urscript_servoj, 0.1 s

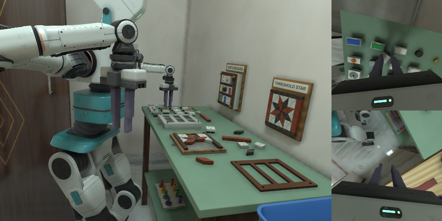R joints 128 82 -109 133 -73 101 -25, 300 -330 180, 0 0 -100, 97 -25 0, 33. L joints 106 127 -106 106 80 -89 -59, 162 620 25, 0 0 -100, 64 77 0, 26. Torso joints 340. Base. Camera 593 -890 392, -27 93 -25, 95 30 6
servoj([2.2371, 1.4390, -1.8941, 2.3149, -1.2783, 1.7623, -0.4311]) # right
rq_move(189) # right
servoj([1.8438, 2.2198, -1.8574, 1.8502, 1.3938, -1.5493, -1.0366]) # left
rq_move(203) # left
set_torso([0.340])
set_base([0.000, 0.000, 0.0000])

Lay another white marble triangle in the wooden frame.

servoj([1.8682, 2.2243, -1.8652, 1.8501, 1.3824, -1.5646, -1.0358]) # left
rq_move(255) # left
